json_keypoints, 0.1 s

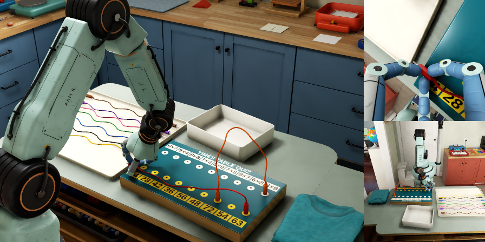R 393 82 852, 6 49 -87, -9 -86 -50, 14, tips 0 -15 132, 13 7 131, -13 7 131. Base. Camera -496 -724 1669, 71 50 -49, 57 -82 -2
{"arm": {"points": [386.3, 23.0, 956.1, 394.8, 96.7, 860.3, 391.7, 67.5, 843.5], "thumb": [0.0, -14.7, 131.7], "index": [13.1, 7.1, 131.1], "middle": [-13.2, 7.2, 131.2]}, "base": [0.0, 0.0, 0.000]}

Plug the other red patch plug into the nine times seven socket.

{"arm": {"points": [386.4, 23.0, 965.1, 394.7, 95.2, 868.4, 391.9, 69.0, 853.4], "thumb": [0.0, -13.7, 131.7], "index": [11.1, 6.1, 131.0], "middle": [-11.2, 6.3, 131.1]}, "base": [0.1, -0.1, 0.000]}
